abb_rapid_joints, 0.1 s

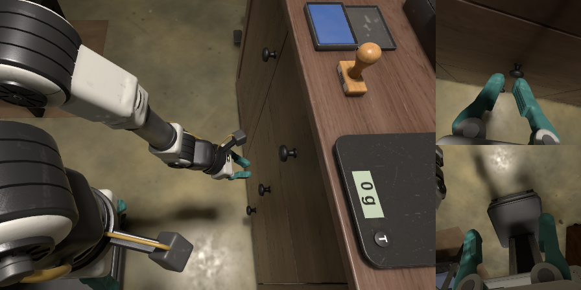R joints -25 14 0 111 0 55 25, 401 -22 808, 0 0 -100, 0 -100 0, 72. L joints -6 78 -8 84 -2 -33 10, 613 178 513, 78 0 -63, 0 -100 0, 11. Torso joints 448. Camera 508 -70 1149, 6 44 -89, 100 -6 4
T_ROB_R: MoveAbsJ [-24.7,13.5,0.0,111.4,-0.1,55.1,24.7], vmax, fine, tool0;
T_ROB_R: g_MoveTo 72.0;
T_ROB_L: MoveAbsJ [-6.4,78.0,-7.6,84.2,-1.8,-32.9,10.4], vmax, fine, tool0;
T_ROB_L: g_MoveTo 11.4;
Set_torso [448.4];

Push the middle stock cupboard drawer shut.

T_ROB_R: MoveAbsJ [-24.7,13.5,0.0,111.4,-0.1,55.0,24.7], vmax, fine, tool0;
T_ROB_L: MoveAbsJ [-8.6,71.9,-8.9,98.3,-1.4,-40.6,11.4], vmax, fine, tool0;
T_ROB_L: g_MoveTo 40.9;
